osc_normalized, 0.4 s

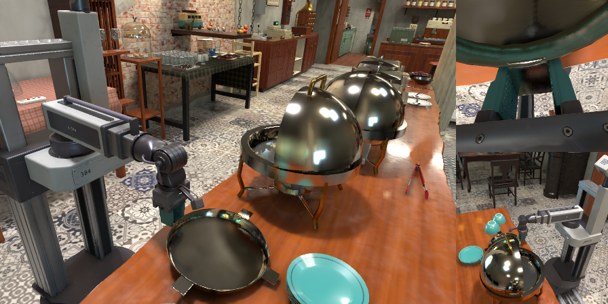R 505 -30 844, -1 0 -100, 0 -100 0, 36. Camera 955 -533 1375, -44 78 -44, 86 51 5

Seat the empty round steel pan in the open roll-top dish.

[0.005, -0.001, 0.252, 0.007, -0.006, 0.001, 0.41]
